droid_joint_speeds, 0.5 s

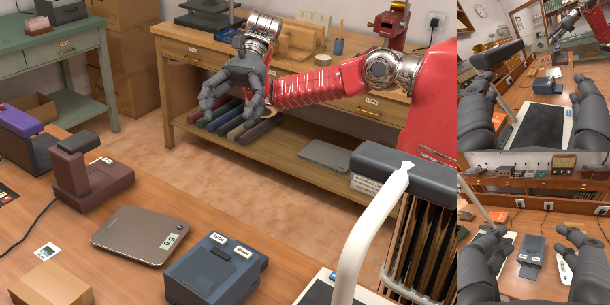R joints 23 61 26 130 -106 86 -72, 475 -401 402, 85 22 -49, 23 -97 -3, 79, tips 18 -51 147, 18 44 147, -18 44 147, -18 -44 147. L joints 35 36 -10 140 -100 60 -109, 417 66 396, 40 -91 -12, -88 -35 -31, 126, tips 18 74 147, 18 -74 147, -18 -74 147, -18 74 147. Torso joints 465. Camera 1110 111 835, -66 -52 -54, -62 78 -1

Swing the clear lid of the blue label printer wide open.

[0.07, -0.05, -0.73, -0.02, -0.53, -0.05, 0.33, 0.48, 0.000, 0.006, 0.000, 0.000, 0.000, 0.000, 0.000, 0.000, 0.000, 0.000, 0.000, 0.000, 0.00, 0.00, 0.00, 0.00, 0.00, 0.00, 0.00, 0.00, 0.000, 0.000, 0.000, 0.000, 0.000, 0.000, 0.000, 0.000, 0.000, 0.000, 0.000, 0.000, -0.001]
